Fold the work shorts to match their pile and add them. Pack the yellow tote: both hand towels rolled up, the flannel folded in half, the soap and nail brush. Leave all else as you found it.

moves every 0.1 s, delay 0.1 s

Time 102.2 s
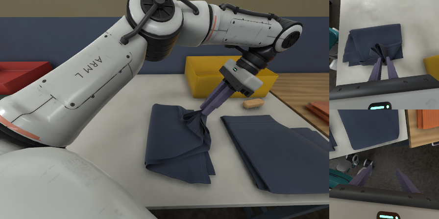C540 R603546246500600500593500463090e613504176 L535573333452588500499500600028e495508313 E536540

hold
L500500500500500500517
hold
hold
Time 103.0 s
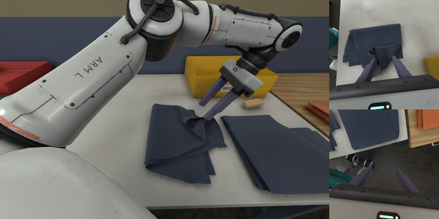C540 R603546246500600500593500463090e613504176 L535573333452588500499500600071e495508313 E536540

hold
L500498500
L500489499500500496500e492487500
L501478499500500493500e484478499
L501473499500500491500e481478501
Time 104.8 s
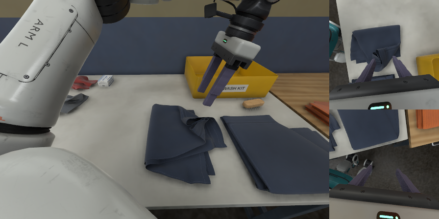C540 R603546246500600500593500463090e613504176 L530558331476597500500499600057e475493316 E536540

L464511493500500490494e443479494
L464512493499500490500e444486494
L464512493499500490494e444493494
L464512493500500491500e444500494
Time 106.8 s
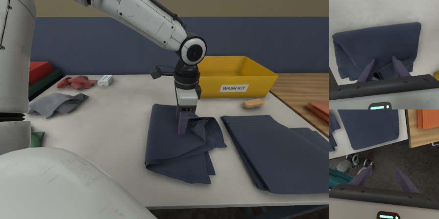C540 R603546246500600500593500463090e613504176 L516587327500600500500500600069e450484315 E536540

L511500504500500499510
L511500503
L511500503500500500510
L511500503
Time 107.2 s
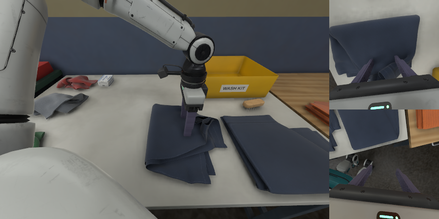C540 R603546246500600500593500463090e613504176 L521587329500600500500500600089e455485315 E536540

L510501503500500500509
L510500503
L511500503500500499510e506506505
L511500503
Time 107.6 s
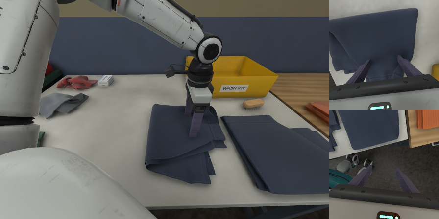C540 R603546246500600500593500463090e613504176 L525587330500600500500500600108e459486316 E536540

L510501504500500500510
L511500503
L511500503500500500509
L511501503e507506503
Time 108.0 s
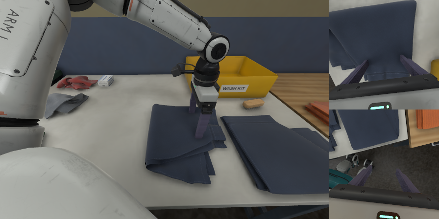C540 R603546246500600500593500463090e613504176 L530587331500600500500500600127e462489317 E536540

L508501502e505506503
L504500501e502503502
hold
hold
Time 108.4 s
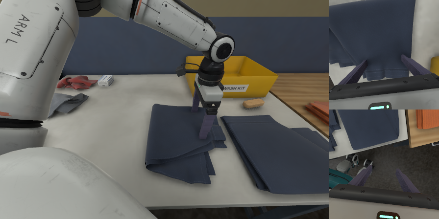C540 R603546246500600500593500463090e613504176 L533587332500600500500500600128e465491318 E536540

hold
L498489501
L497479501500502500500
L496474500
L496475500500502500500
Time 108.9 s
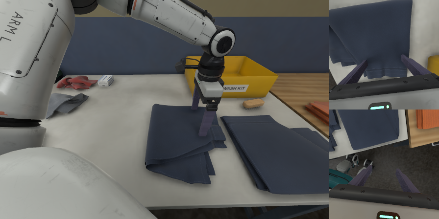C540 R603546246500600500593500463090e613504176 L532583332500600500501500600128e463489318 E536540

L496475500500502500500
R500500500500501500504 L496477499500503500494e489499501
R501500498500507500500 L491481496500508500500e485501503
R502500496500513500508 L485487494500514501487
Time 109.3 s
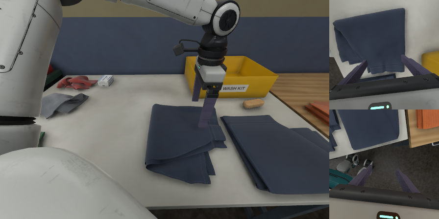C540 R603546246500600500593500463090e613504176 L530572332501600500505500600128e458487317 E536540

R503500495500516500500 L482489492500517501500
R503500495500517500506 L482489492500517500490
R503500495500517500500 L483489492500516500500
R503500495500517500504 L483488492500516500494
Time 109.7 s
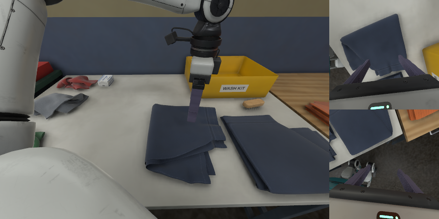C540 R604546244500600500582500443102e613504174 L523566329501600500527500596107e450487318 E536540

R503500495500516500500 L483489491500516501500
R502500495500516500503e498498494 L483489492499517501493
R502500495500517500500 L482489492499517501500
R503500495500517500504 L482489491500516500493
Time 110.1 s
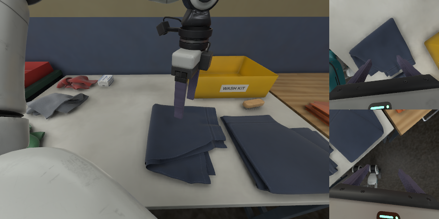C540 R605546242500600500565500424109e613505171 L516562326500600500551499586094e441487318 E536540

R503500495500516500500 L483489492500516500500
R503500495500516500504 L483488492500516501493
R503500495500516500500 L483488492500516501500
R503500495500516500504 L483489492499517500493
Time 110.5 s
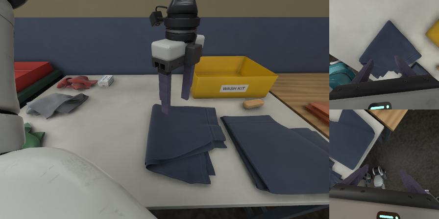C540 R607546239500600500544500410117e612505169 L508557322500600501570499571080e433489317 E536540

R502500495500517500500e497498495 L482489492499517500500
R502500496500517500503 L482489492500516501494
R502500495500516500500 L483489491500516501500
R503500495500516500504 L483489491500516501493
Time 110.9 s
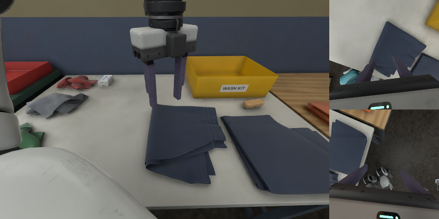C540 R608546237500600500520500402124e612505167 L500551319501600500586499551067e425491317 E536540

R503500495500516500500 L483489492500516500500
R503500495500515500500 L484489493499515500500
R502500497499509500500 L490493495499510501500
R501500499499503500500
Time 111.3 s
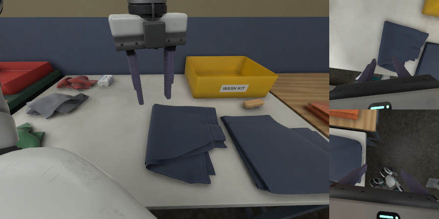C540 R609546235500600501496501400128e612506165 L493547315501600500596499529060e419494316 E536540

L500500500
hold
hold
B500500505
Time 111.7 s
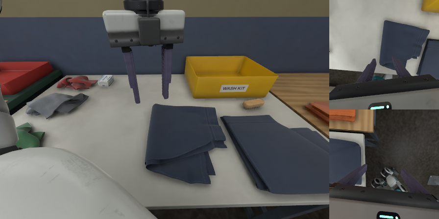C540 R609546235500600500493500400128e611506165 L492546315500600500597500526060e418494316 E536540

B500500513
B500500522
R499500501 B500500531
L499500500 B500500540
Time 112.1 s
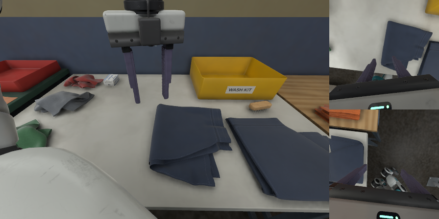C540 R609546235500600500493500400128e611506164 L492546315500600500597500526060e420494317 E536540

B500500548
B500500554
R500500501 B500500561
B500500567
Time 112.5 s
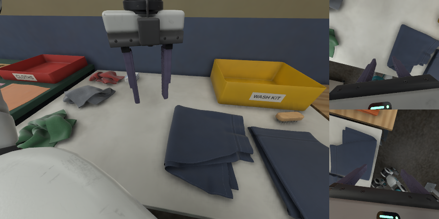C540 R609546235500600500493500400128e610506163 L492546315500600500597500526060e421494318 E536540

B500500572
L499500500 B500500575
B500500578
B500500580
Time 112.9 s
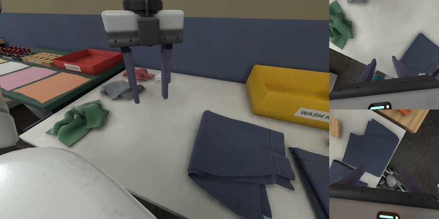C540 R609546235500600499493499400128e610506162 L492546315500600500597500526060e421494318 E536540

B500500581
B500500581
B500500580
B500500577
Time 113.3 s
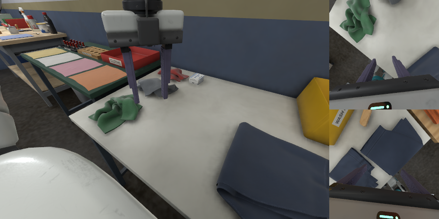C540 R609546235500600499493499400128e610506162 L492546315500600500597500526060e421494318 E536540

B500500573
B500500569
B500500564
B500500557
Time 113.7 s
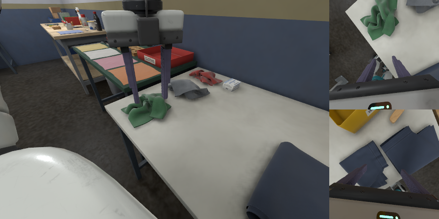C540 R609546235500600499493499400128e610506163 L492546315500600500597500526060e421494318 E536540

L501500500 B500500550
B500500543
B500500534
R500500499 B500500525
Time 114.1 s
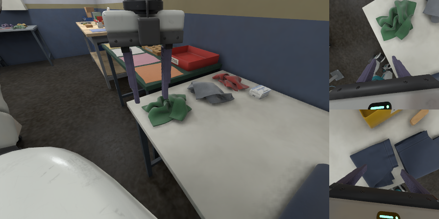C540 R609546235500600499493499400128e611506164 L492546315500600500597500526060e420494317 E536540

B500500517
R500500499 L501500500
B493500502
B479500500
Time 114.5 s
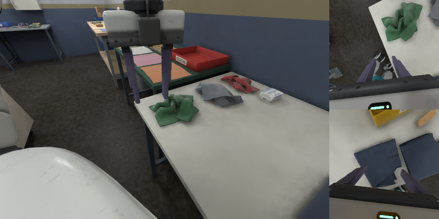C540 R609546235500600499493499400128e612506166 L492546315500600500597500526060e418494316 E536540

B463500500
B452500500
R500499499 B449500500
B453500500
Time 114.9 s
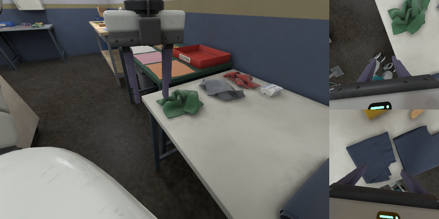C540 R609546235500600499493499400128e613506168 L492546315500600500597500526060e420494319 E536540

B464500500
B480500501
hold
hold
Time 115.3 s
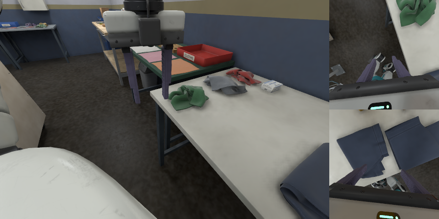C540 R609546235500600500493500400128e612506166 L492546315500600500597500526060e419494317 E536540

hold
hold
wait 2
E498500
E484500
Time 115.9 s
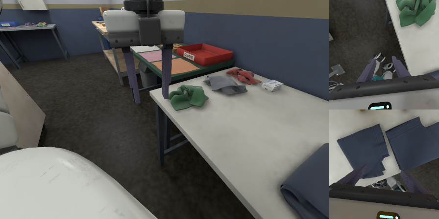C540 R609546235500600500493500400128e611506165 L492546315500600500597500526060e418494316 E536540

E458500
E425500
E393500
E369500
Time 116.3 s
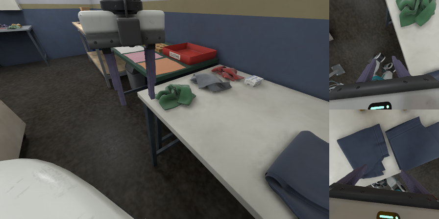C540 R607546251500600500508500400128e620506183 L479546313500600500592500540060e407494303 E527540

E356500
E355500
E366500
E388500
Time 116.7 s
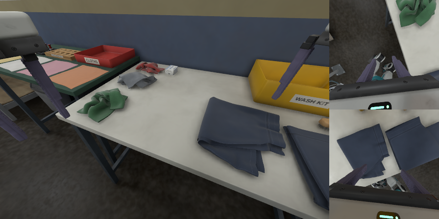C540 R576546307500600500562500422128e625506257 L436546288500600500554500584060e381494239 E493540

E419500
hold
hold
hold
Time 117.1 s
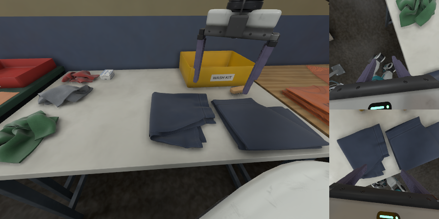C540 R539546331500600500588500453128e603506305 L418546257500600500516500599060e386494191 E470540

hold
hold
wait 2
R492508504500507500500
R484515508500514500500
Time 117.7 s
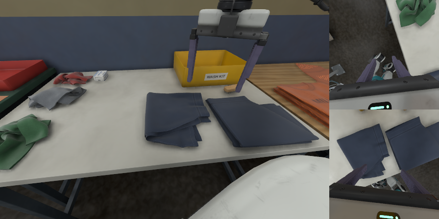C540 R536546332500600500589500455128e601506307 L417546256500600500514500599060e387494188 E469540

R480518510500517500500
R480518511500517500500
R481518510500517501500
R481518510501517501500
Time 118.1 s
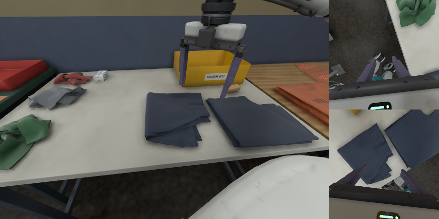C540 R529553336501600499576499435128e596504310 L417546256500600500514500599060e387494188 E469540

R480518510501517500500e485493506
R480517510500517500500e484493506
R481517510500516501500e484495506
R481518510501516501500e484498507
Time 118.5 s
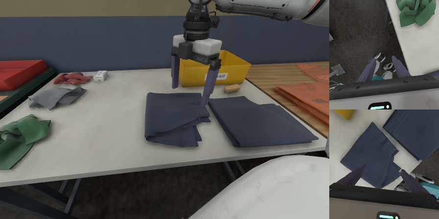C540 R520561340501600499557499418128e589502313 L417546256500600500514500599060e387494188 E469540

R481518510501517501500e484503510
R481517510500517501500e483506512
R480517510500516501500e482504510
R480518510501516500500e481502508
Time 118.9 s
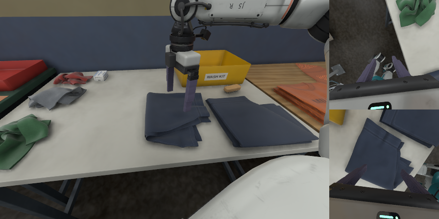C540 R512569345500600499534499406128e581502318 L417546256500600500514500599060e387494188 E469540

R481518510501517500500e480501507
R482517509500516501500
R489516505500509501500
R497514502
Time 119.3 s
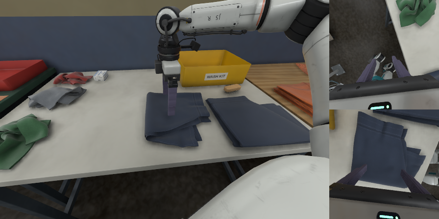C540 R503576349500600500510500400128e573503321 L417546256500600500514500599060e387494188 E469540

R500513500
R500512500e502508504
R500513500e502511505
R500513500e501511505
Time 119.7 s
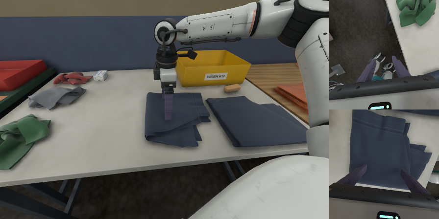C540 R503582350500600500508500400128e572506323 L417546256500600500514500599060e387494188 E469540

R500513500
R500512500
R501508500
hold
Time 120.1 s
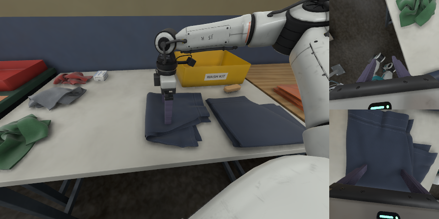C540 R502588350500600500508500400128e572509324 L417546256500600500514500599060e387494188 E469540

hold
R495501497500499500500
R490501495500496500500
R488501494500495500500
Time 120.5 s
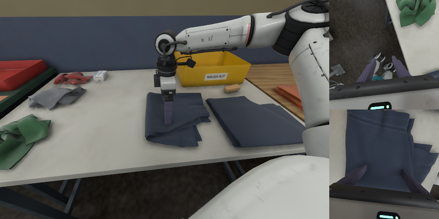C540 R502588349500600500508500400128e572509324 L417546256500600500514500599060e387494188 E469540

R488502495500495500500
R487502494500495500500
R487501494500495500500
R487501494500495500500
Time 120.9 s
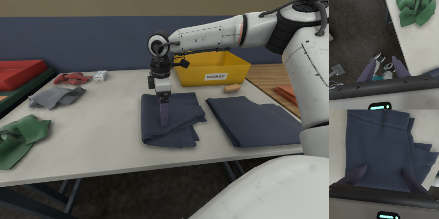C540 R497589347500600500515500401128e568509325 L417546256500600500514500599060e387494188 E469540

R488501494499494500500
R492501493499492500500
R496501491500491500500
R498501489500490500500
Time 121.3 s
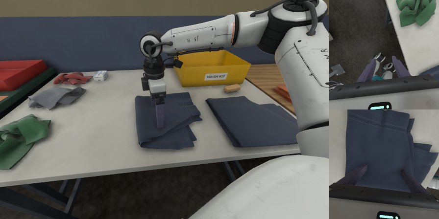C540 R492588345500600500524500403128e564509326 L417546256500600500514500599060e387494188 E469540

R499501489500490500500
R499502489500490500500
R499502489499489500500
R499501489499489500500
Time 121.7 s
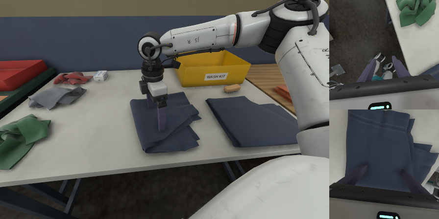C540 R492588340500600501538501407128e564509326 L417546256500600500514500599060e387494188 E469540

R499501489499490500500e501497499
R499501489500490500500
R499502489500489500500
R499501489499489500500
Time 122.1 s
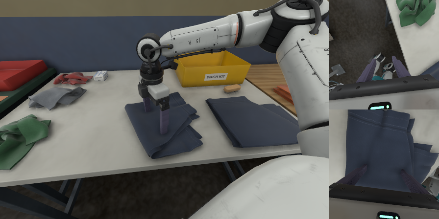C540 R491589336500600501551501414128e564508326 L417546256500600500514500599060e387494188 E469540

R500501489499490500500
R500502489500490500500
R499501489500489500500
R499501489499489500500
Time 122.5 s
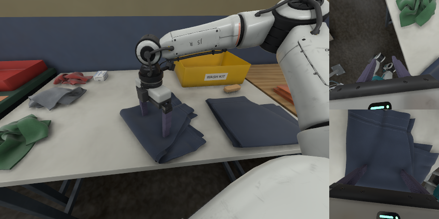C540 R491589332500600501563501423128e565508326 L417546256500600500514500599060e387494188 E469540

R499502490499490500500
R500502493
R500501497500498499500
hold
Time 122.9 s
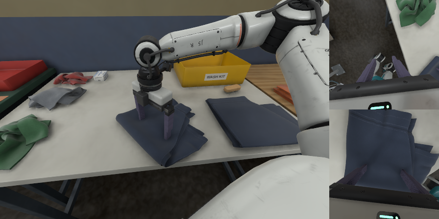C540 R490589328499600500573501431128e565509326 L417546256500600500514500599060e387494188 E469540

hold
hold
R500502495499495500500
R500502491499491500500
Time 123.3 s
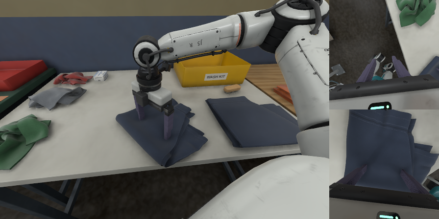C540 R490589328500600501573500431128e564508326 L417546256500600500514500599060e387494188 E469540

R499501489500490500500
R499501489500490500500
R501501489500490500500
R504502488499490500500
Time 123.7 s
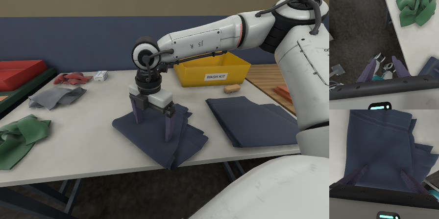C540 R490589325500600501581501442128e564509326 L417546256500600500514500599060e387494188 E469540

R504501488499490500500e502498498
R504501488500490499500
R504501489500490499500
R504501489499490500500
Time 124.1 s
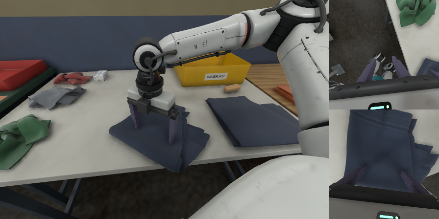C540 R491588320500600501589500454128e565507325 L417546256500600500514500599060e387494188 E469540

R505502489499490500500
R505502488500490500500
R504501488500490500500
R504501489499490499500
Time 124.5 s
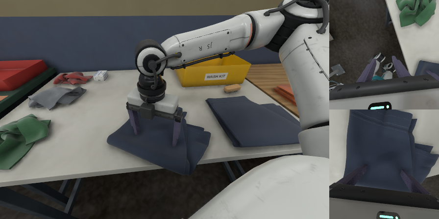C540 R493588315500600501594501467128e566508325 L417546256500600500514500599060e387494188 E469540

R504501489499490499500
R504501488500490500500
R505501488500490500500
R505501489500491500500
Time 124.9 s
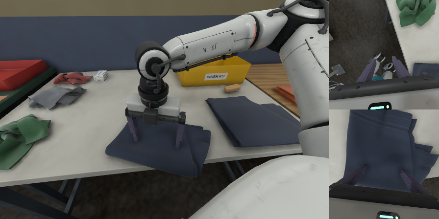C540 R494588311500600500598500481128e567508325 L417546256500600500514500599060e387494188 E469540

R504502489499491499500
R504501489499490499500
R505501488499490500500e500497498
R505501488500490500500e501497499
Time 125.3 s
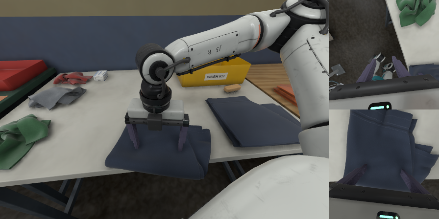C540 R496588306500600500600500495128e567508325 L417546256500600500514500599060e387494188 E469540

R504501489500490500500e500499500
R504502490499491500500
R503501493499494500500
hold
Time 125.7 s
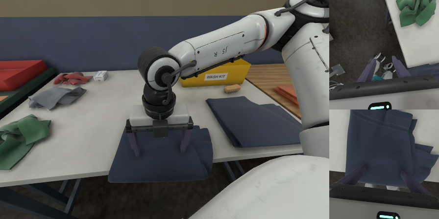C540 R497589302499600500600501508128e568508325 L417546256500600500514500599060e387494188 E469540

R500501499500499499500
hold
hold
hold
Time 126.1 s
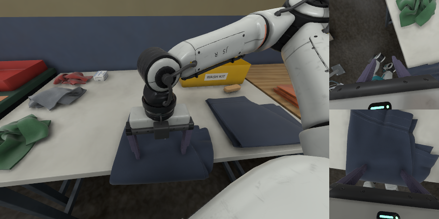C540 R497589301500600500599500511128e567508325 L417546256500600500514500599060e387494188 E469540

hold
R500493499
R500485499
R500481500
R500481500
